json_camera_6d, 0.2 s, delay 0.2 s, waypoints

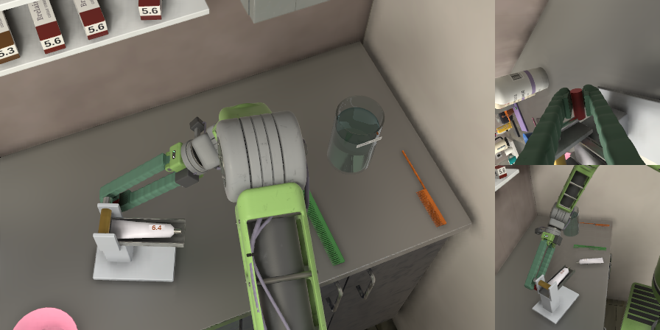R -273 68 1431, -77 37 52, 63 39 67, 18. Camera 1388, 1 -49 -87
{"arm": {"position": [-0.273, 0.068, 1.431], "rotation": [-0.042, -0.843, 0.537, 0.635, 0.392, 0.666], "gripper": 0.018}}

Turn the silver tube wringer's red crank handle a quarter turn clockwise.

{"arm": {"position": [-0.273, 0.068, 1.431], "rotation": [-0.037, -0.844, 0.535, 0.633, 0.394, 0.666], "gripper": 0.017}}
